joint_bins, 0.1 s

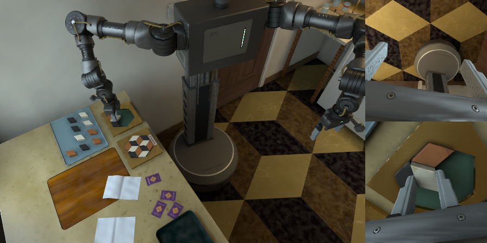R joints 83 130 -131 126 -48 -21 4, 23 -552 41, 0 0 -100, -95 31 0, 29. L joints 105 31 -114 90 -73 13 148, 571 272 205, 0 0 -100, 0 -100 0, 110. Torso joints 887. Base. Camera 947 -482 1108, -57 19 -80, 34 94 -2

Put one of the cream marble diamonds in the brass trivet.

129 128 127 127 129 128 127 43 128 128 128 128 128 128 128 255 128 128 128 128
